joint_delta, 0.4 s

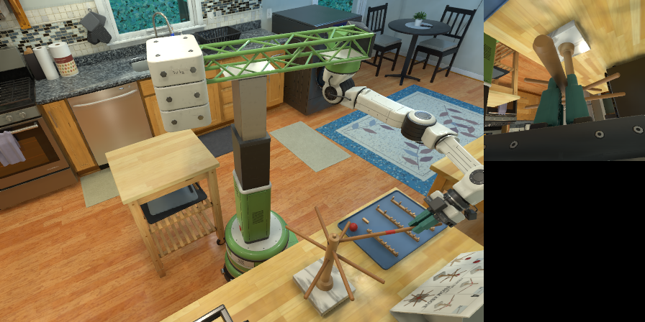R joints 63 87 91 37 -129 -87 90, 259 -652 293, -63 9 -77, -13 -99 0, 11. Torso joints 557. Base. Camera -385 -1072 1053, 18 76 -63, 96 -26 -5

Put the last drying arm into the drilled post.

R503498496512504509488489
